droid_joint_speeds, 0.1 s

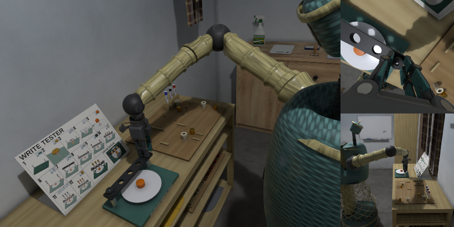R joints 114 24 65 104 -71 -72 -123, 698 22 126, 0 0 -100, 25 -97 0, 27. Torso joints 542. Base. Camera 105 595 794, 51 -68 -53, -84 -52 -13

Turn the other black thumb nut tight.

[0.17, -0.08, -0.23, 0.00, 0.16, 0.21, 1.71, 0.81, 0.005, 0.000, 0.000, 0.00]
